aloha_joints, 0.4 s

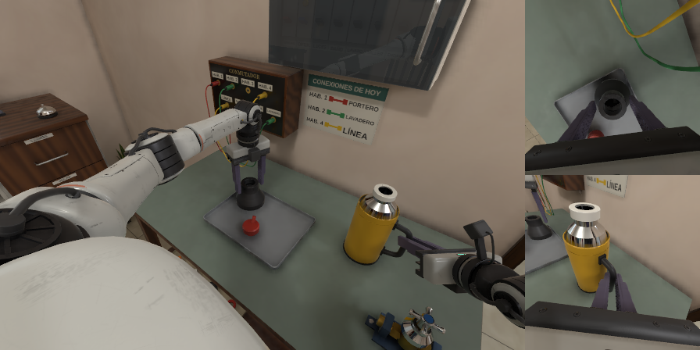R joints 62 14 -79 70 -123 30 8, 640 101 113, 51 64 -57, 78 -63 -1, 13. L joints 60 53 -50 46 -114 89 68, 517 565 78, 0 1 -100, 99 -16 0, 78. Torso joints 395. Base. Head 48 37. Camera 128 65 598, 53 59 -60, 74 -67 0
[1.049, 0.921, -0.869, 0.804, -1.986, 1.547, 1.189, 0.61, 1.085, 0.245, -1.378, 1.226, -2.142, 0.517, 0.136, 0.11, 0.395, 0.000, 0.000, 0.000, 0.840, 0.649]

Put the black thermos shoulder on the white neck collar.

[1.045, 0.919, -0.869, 0.799, -1.986, 1.540, 1.187, 0.38, 1.084, 0.244, -1.378, 1.227, -2.153, 0.517, 0.142, 0.00, 0.395, 0.000, 0.000, 0.000, 0.839, 0.649]
